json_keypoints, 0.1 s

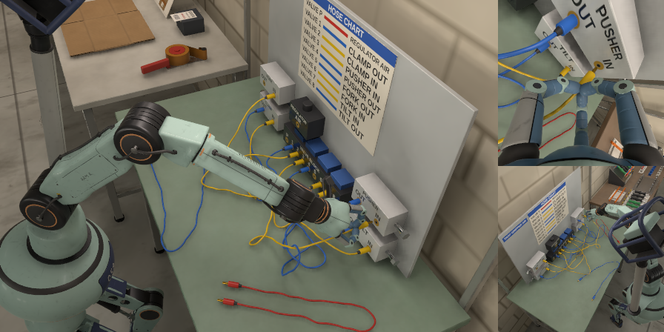R 725 -60 157, 69 23 -69, 60 -71 36, 1, tips 0 -9 134, 5 3 130, -8 6 135. Base. Camera 447 -811 1105, 1 72 -70, 100 -2 0
{"arm": {"points": [642.3, -88.1, 239.3, 718.6, -52.9, 153.1, 731.2, -67.9, 160.7], "thumb": [0.0, -9.5, 133.7], "index": [5.4, 2.9, 130.5], "middle": [-7.7, 6.4, 134.6]}, "base": [0.0, 0.0, 0.000]}

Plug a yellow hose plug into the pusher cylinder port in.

{"arm": {"points": [645.2, -84.3, 243.1, 722.1, -50.1, 157.0, 734.0, -64.4, 164.2], "thumb": [0.0, -3.5, 129.6], "index": [2.2, 0.9, 128.4], "middle": [0.7, -0.6, 127.6]}}
